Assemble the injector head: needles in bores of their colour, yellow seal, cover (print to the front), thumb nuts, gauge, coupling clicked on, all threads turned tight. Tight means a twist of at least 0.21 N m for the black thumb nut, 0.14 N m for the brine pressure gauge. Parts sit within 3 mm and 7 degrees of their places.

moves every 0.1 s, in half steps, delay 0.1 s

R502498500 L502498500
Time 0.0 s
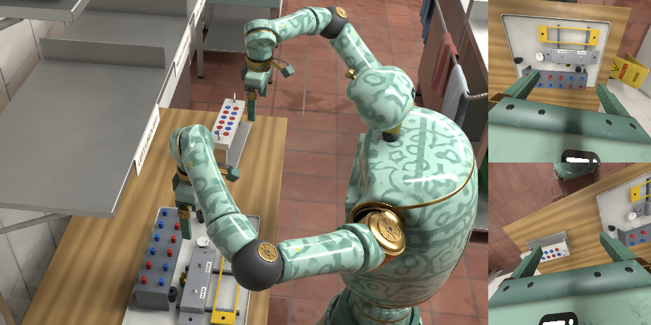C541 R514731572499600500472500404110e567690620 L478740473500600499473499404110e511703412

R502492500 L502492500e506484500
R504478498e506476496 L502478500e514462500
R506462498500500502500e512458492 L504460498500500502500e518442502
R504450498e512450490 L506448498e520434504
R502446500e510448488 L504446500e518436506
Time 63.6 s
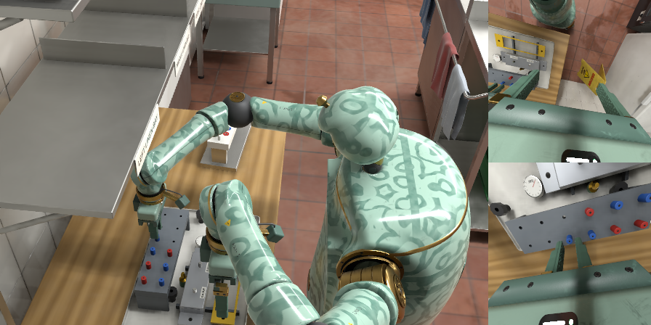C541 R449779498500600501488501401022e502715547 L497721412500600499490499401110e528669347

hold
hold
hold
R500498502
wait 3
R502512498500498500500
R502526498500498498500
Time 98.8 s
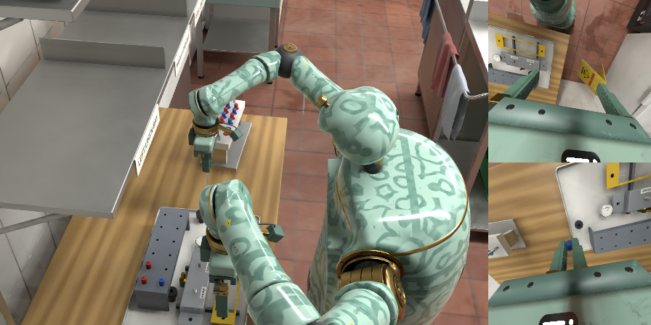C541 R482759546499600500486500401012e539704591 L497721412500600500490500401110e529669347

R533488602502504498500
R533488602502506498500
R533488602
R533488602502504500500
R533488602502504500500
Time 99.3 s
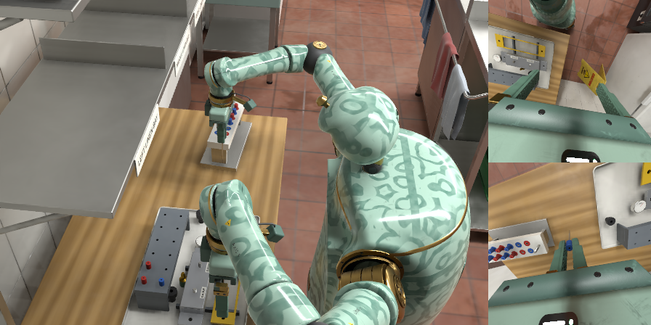C541 R490756571500600500483500402012e556706598 L497721412500600500490500401110e529669347

R531488602502504500500
R523488604502504498500
R511490604502504498500
R491494600
R477500588
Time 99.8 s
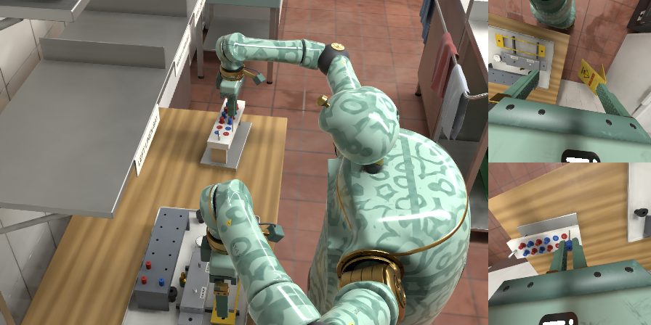C541 R496753601501600501479501402012e567709600 L498721412500600499490499401110e529669347

R479514558
R490524530502500502500
R496518510
R500506502
hold
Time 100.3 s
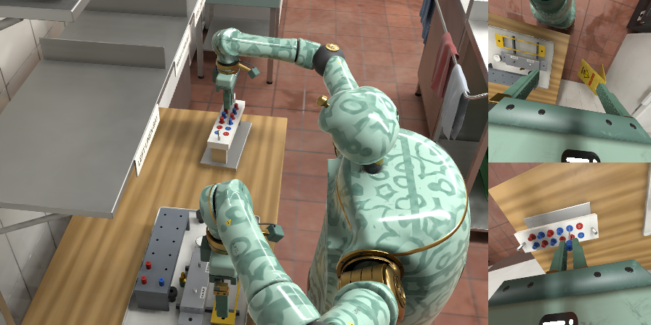C541 R493757610501600501479501402012e565709600 L497721412500600499490499401110e529669347

R500500500
hold
R500506500
R500512500
R500516500
R500516500
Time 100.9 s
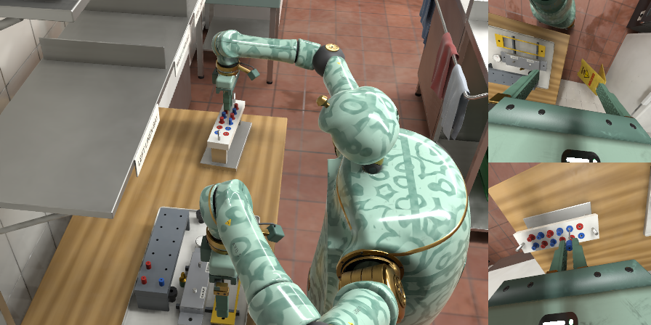C541 R493759610501600501479502402012e565710600 L497721412500600499490499401110e529669347

R500518500
R500522500
R502530500
R502538500
R502546500
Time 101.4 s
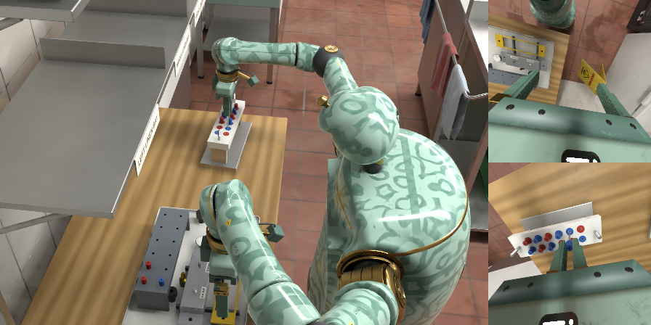C541 R493766610501600501479502402012e565711600 L497721412500600499490499401110e529669347

R500548500
R500546500
R500540500
R502522500
hold
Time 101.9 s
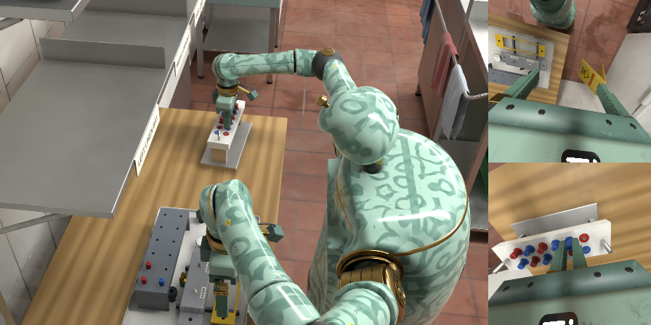C541 R493778610501600501479501402012e565713600 L497721412500600499490499401110e529669347

hold
R500498500
R500500500500502500506
hold
hold
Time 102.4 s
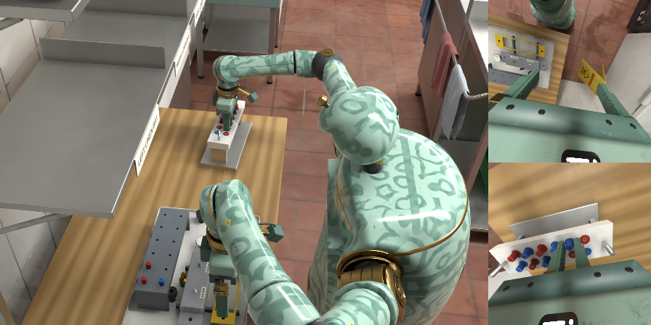C541 R493779610501600501478501402018e565713600 L497721412500600499490499401110e529669347

R500498500
R500494500
R500472498
R500448492500500500503
R496446468
R489458440500498500503
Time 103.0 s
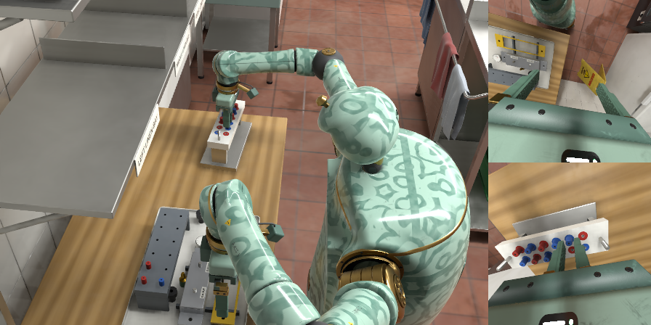C541 R493771608500600501478501402021e565712600 L497721412500600499490499401110e529669347

R481476416e480488498
R479494402e472488496
R475502396
R473506396
R469508398498498498500
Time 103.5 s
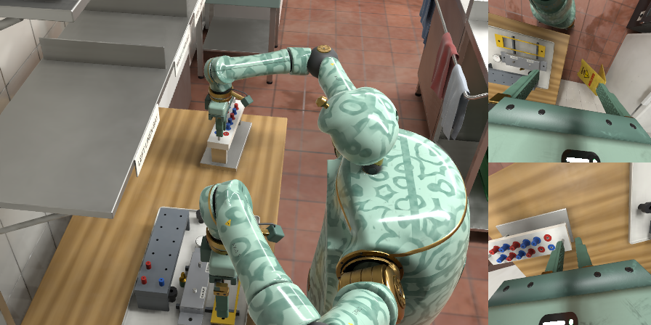C541 R487767587500600502479502402022e559710599 L497721412500600499490499401110e529669347

R467508400498496500500
R465508400
R465508400500498500500
R467508400500496500500
R467508400498496500500
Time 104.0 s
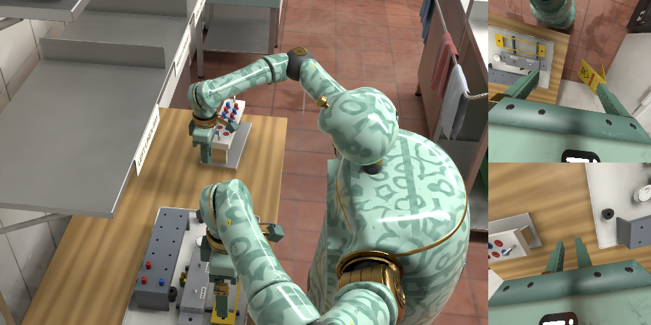C541 R477770556500600502482502402022e537708591 L497721412500600499490499401110e529669347

R465506400e427490449
R465506400498498500500
R467508400
R467508400500496502500
R465506402
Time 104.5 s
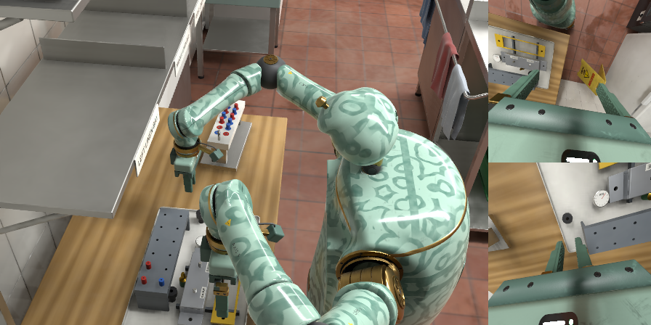C541 R468772531501600501484501401022e521707579 L497721412500600499490499401110e529669347

R465508402498498502500
R465508400498496500500
R465508400
R463506400498498502500
R463508400498498502500
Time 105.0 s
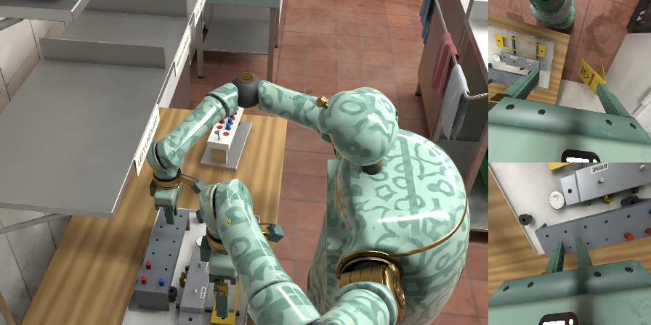C541 R457775501501600501487501401022e503709552 L497721412500600499490499401110e529669347

R465508402500496502500
R465508406
R469514424
R477518448498498502500
R486510476
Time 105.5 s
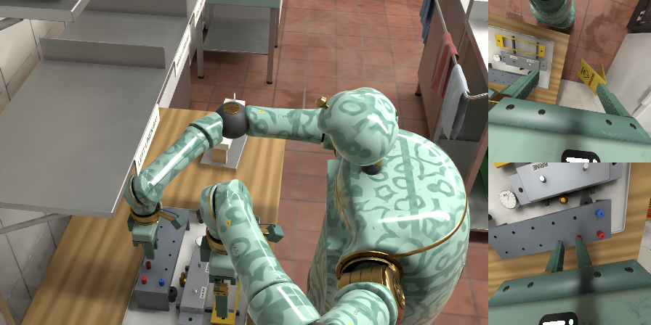C541 R448778476500600501489501401022e497713527 L497721412500600499490499401110e529669347

hold
hold
hold
R498512502
R498524504502502502500
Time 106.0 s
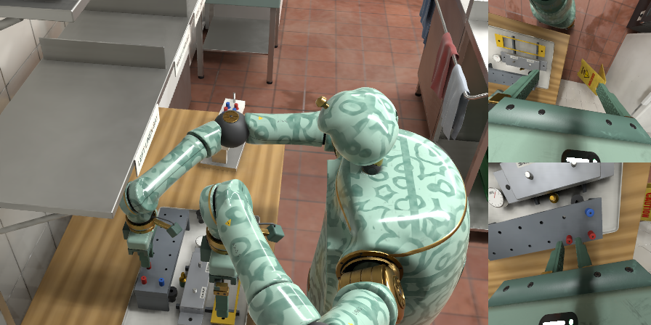C541 R447779474500600500489500401022e497714526 L497721412500600499490499401110e529669347

R500528504
R502526502
R502514500
hold
hold
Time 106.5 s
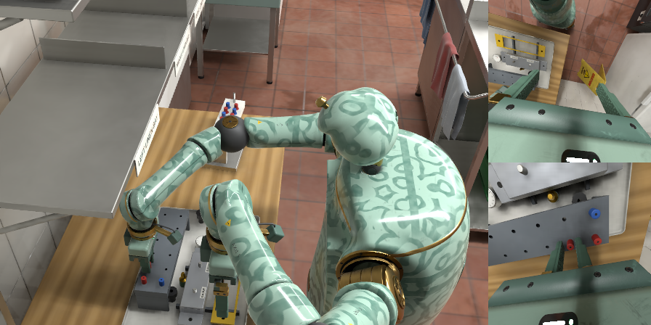C541 R446785475499600501489501401022e498717525 L497721412500600499490499401110e529669347

R500500500500500500487
hold
hold
hold
hold
hold
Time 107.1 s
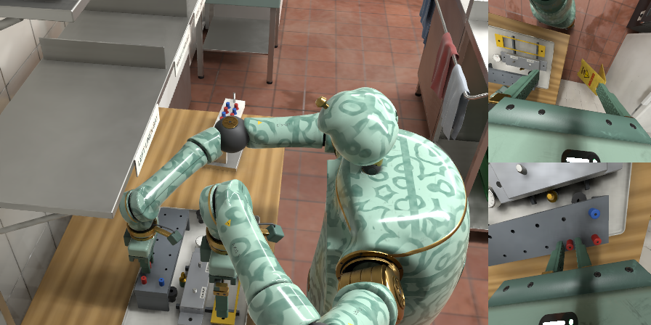C541 R446785475499600501489501401012e498717525 L497721412500600499490499401110e529669347

R502494500
R502470500500500500497
R502444500
R502422500
R504416502
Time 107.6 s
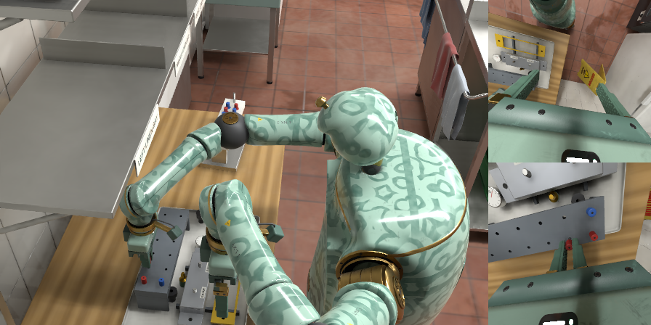C541 R446777475499600501488501401012e497711526 L497721412500600499490499401110e529669347

R508428512
R516448530
R527472560
R539490586
R547498601
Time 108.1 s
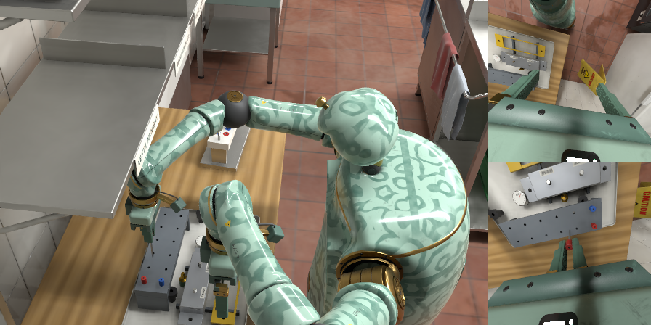C541 R451763484499600501488501401012e500703542 L497721412500600500490500401110e529669347

R547500603
R547500601
R547500601
R547498603
R547498605
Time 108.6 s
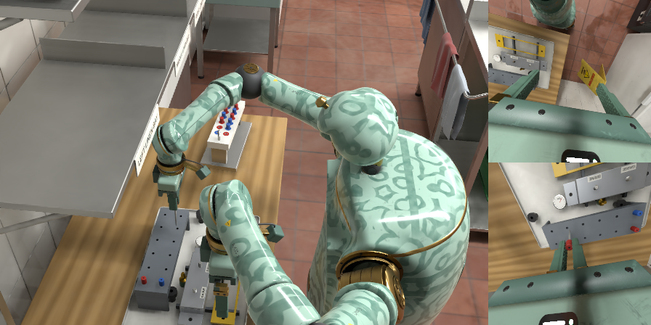C541 R462762509498600501488501401012e510702564 L497721412500600500490500401110e529669347

R547500603
R547500603
R547496603
R545494603500502498500
R543492602500504498500
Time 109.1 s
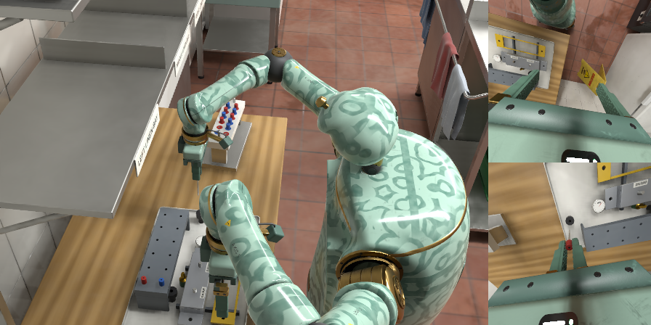C541 R475762537499600501488501401012e530704585 L497721412500600500490500401110e529669347

R543488602502504498500
R541486604502504498500
R541486604500506498500
R541486604500506498500
R539484602502506500500
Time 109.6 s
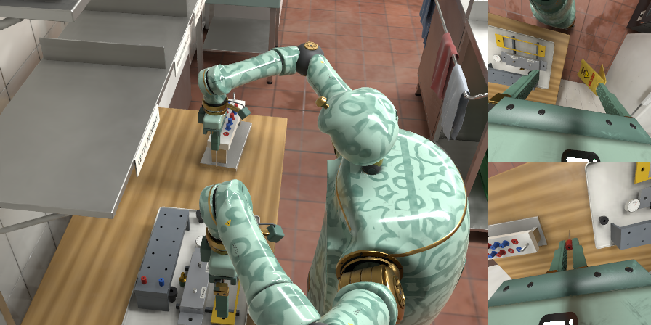C541 R486758565500600501484500401012e552706597 L497721412500600500490500401110e529669347

R539484604502506500500
R535486604502504498500
R513488606502504498500
R487490606
R463494596
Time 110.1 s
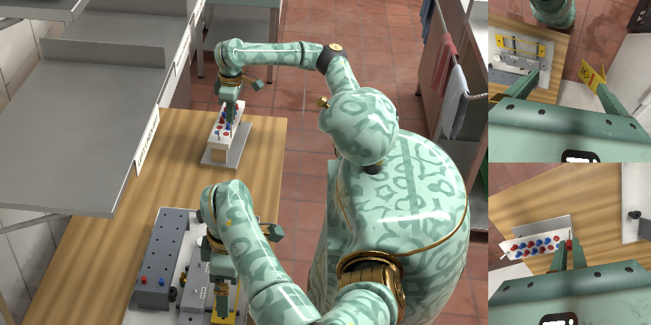C541 R495754593500600501480501402012e567709600 L498721412500600499490500401110e529669347

R449500581502502500500e450486491
R459514554e460488492
R480524528
R494520512
hold
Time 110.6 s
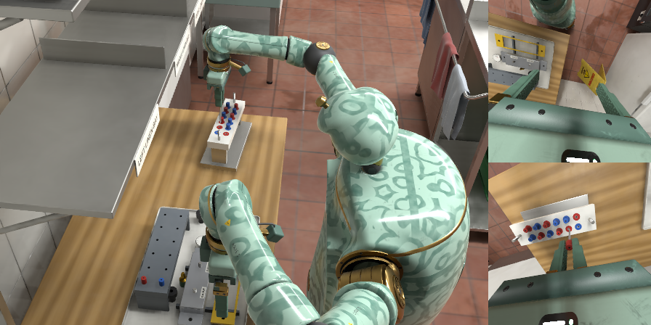C541 R487757611501600501478501402012e558707599 L497721412500600499490499401110e529669347

hold
hold
hold
R500506500
R498512500
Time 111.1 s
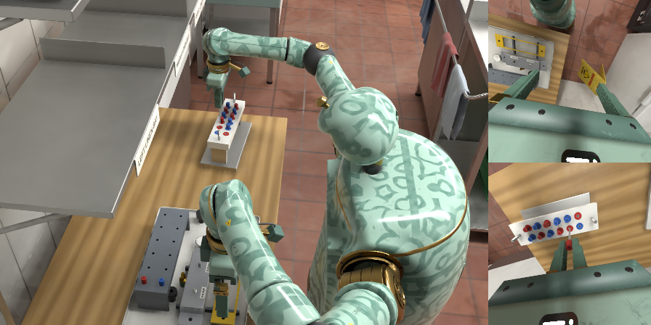C541 R486757611501600502479502402012e558708599 L497721412500600499490499401110e529669347

R498514500
R500516500
R500518498
R502522498
R500530500
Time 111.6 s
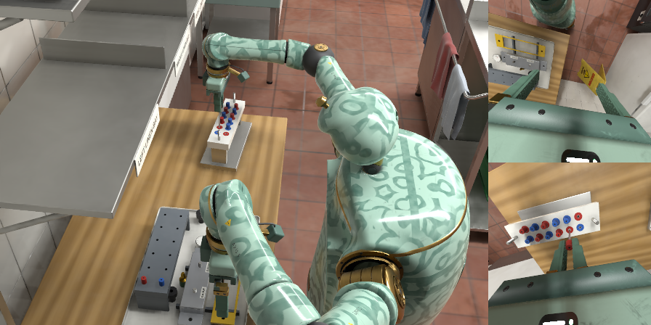C541 R486762611501600502479502402012e558709599 L497721412500600499490499401110e529669347

R500540500
R500546500
R502548500
R502544502
R500536500
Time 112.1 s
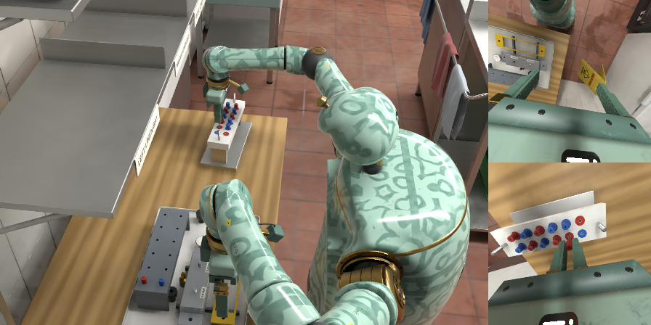C541 R486773611501600502479502402012e557712599 L497721412500600499490499401110e529669347

R500520500
hold
hold
hold
hold
R500500500500500500506
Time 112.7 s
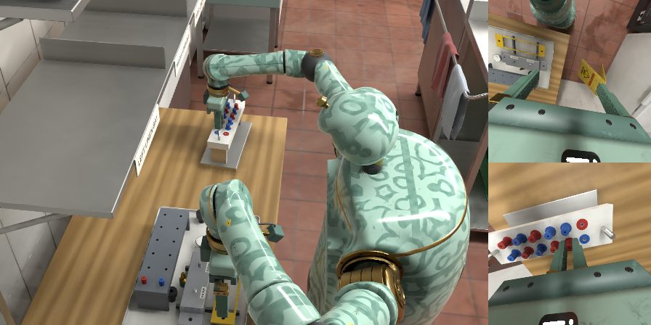C541 R486778611501600502479502402012e557713599 L497721412500600499490499401110e529669347

hold
hold
hold
R502494498
R500472498
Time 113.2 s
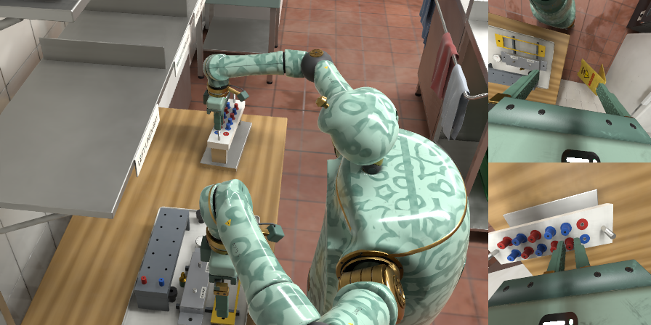C541 R486778611501600502479502402018e557713599 L497721412500600499490499401110e529669347

R500450494
R496446470500500500503
R489456442500500500504
R483476418
R481494402500500498500
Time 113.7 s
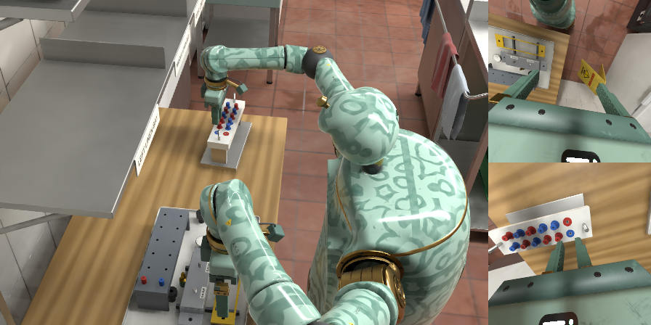C541 R484767602500600502479502402022e557710599 L498721412500600499490499401110e529669347

R483502396
R483504396498498500500
R483506396e460488486
R483508396498498500500
R483508398500496500500
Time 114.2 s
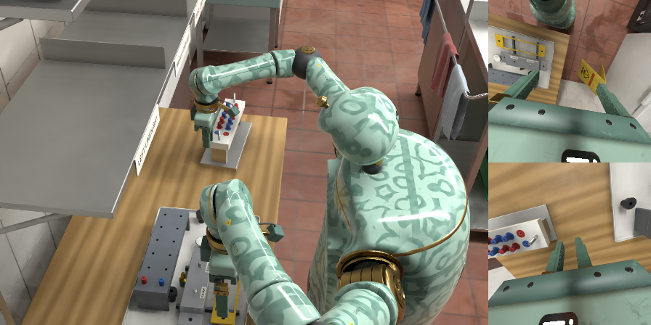C541 R478768571500600502480502402022e546708595 L497721412500600499490499401110e529669347

R483508398
R483508398498498500500
R483508396498498500500
R483508398
R483506398498498500500
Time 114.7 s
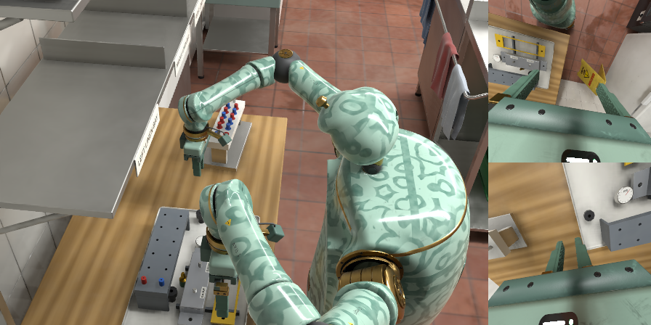C541 R473771543500600502482502402022e530707586 L497721412500600499490499401110e529669347

R483506398498496500500
R483508398
R483508398500498500500
R481506398500498500500
R481506398498496502500
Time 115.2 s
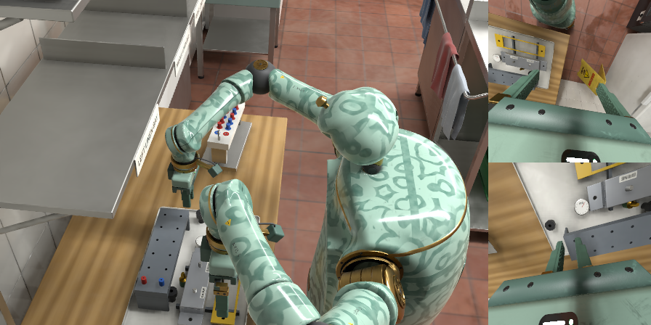C541 R468773517501600502484502401022e516706573 L497721412500600499490499401110e529669347

R483508398
R483508398
R481506396500498502500
R481506396500496502500
R481508398
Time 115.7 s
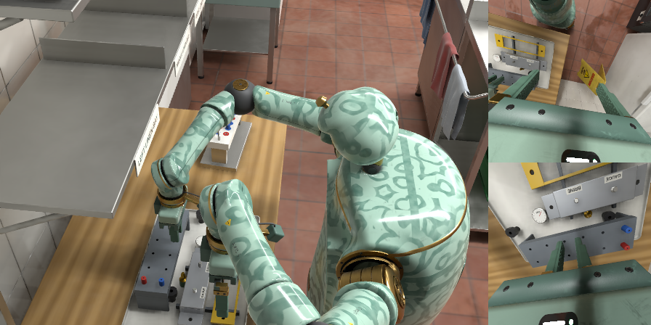C541 R462775486500600502487502401022e501707545 L497721412500600499490499401110e529669347

R481508400
R481508404498498502500
R481512424
R481516448
R488512476
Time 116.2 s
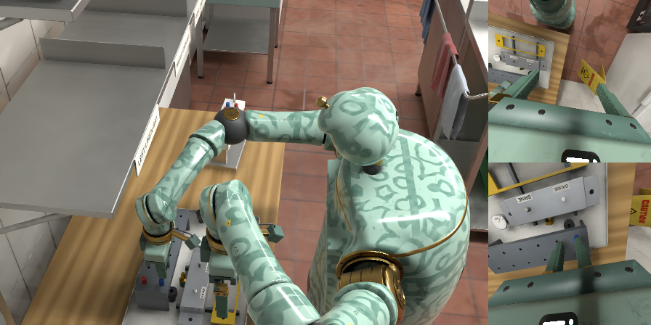C541 R457778464500600501488501401022e498711525 L497721412500600499490499401110e529669347

hold
hold
R498498502
hold
hold
